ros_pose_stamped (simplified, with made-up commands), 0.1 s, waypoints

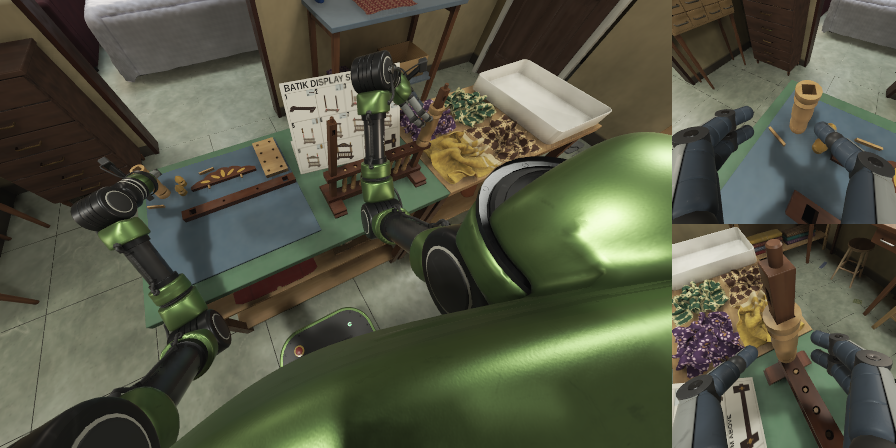R 526 -516 256, -33 -70 -63, -91 41 2, 58, tips 0 -38 145, 12 37 147, -12 37 147. L 717 317 155, 73 40 -56, 46 -89 -4, 67, tips 0 43 145, 12 -41 147, -12 -41 146. Base. Head -26 61. Camera 93 -29 673, 43 -21 -88, -43 -90 0
right_pose: {position: {x: 0.5258, y: -0.5161, z: 0.2564}, orientation: {x: 0.493, y: -0.757, z: 0.226, w: 0.364}}
right_gripper: {position: 0.0581}
right_thumb: {thumb_x: 0.0000, thumb_y: -0.0379, thumb_z: 0.1451}
right_index: {index_x: 0.0115, index_y: 0.0372, index_z: 0.1467}
right_middle: {middle_x: -0.0115, middle_y: 0.0374, middle_z: 0.1468}
left_pose: {position: {x: 0.7172, y: 0.3171, z: 0.1551}, orientation: {x: -0.860, y: -0.197, z: -0.453, w: 0.130}}
left_gripper: {position: 0.0666}
left_thumb: {thumb_x: 0.0000, thumb_y: 0.0426, thumb_z: 0.1454}
left_index: {index_x: 0.0115, index_y: -0.0413, index_z: 0.1467}
left_middle: {middle_x: -0.0115, middle_y: -0.0410, middle_z: 0.1464}
base: {forward: 0.0000, left: 0.0000, turn_left: 0.000}
head: {pan: -0.449, tilt: 1.067}

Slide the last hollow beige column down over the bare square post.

right_pose: {position: {x: 0.5258, y: -0.5161, z: 0.2564}, orientation: {x: 0.493, y: -0.756, z: 0.231, w: 0.363}}
right_gripper: {position: 0.0590}
right_thumb: {thumb_x: 0.0000, thumb_y: -0.0386, thumb_z: 0.1451}
right_index: {index_x: 0.0115, index_y: 0.0376, index_z: 0.1468}
right_middle: {middle_x: -0.0115, middle_y: 0.0378, middle_z: 0.1469}
left_pose: {position: {x: 0.7654, y: 0.2987, z: 0.1215}, orientation: {x: -0.871, y: -0.227, z: -0.422, w: 0.111}}
left_gripper: {position: 0.0664}
left_thumb: {thumb_x: 0.0000, thumb_y: 0.0428, thumb_z: 0.1454}
left_index: {index_x: 0.0115, index_y: -0.0417, index_z: 0.1468}
left_middle: {middle_x: -0.0115, middle_y: -0.0414, middle_z: 0.1464}
base: {forward: 0.0003, left: -0.0005, turn_left: 0.000}
head: {pan: -0.447, tilt: 1.067}
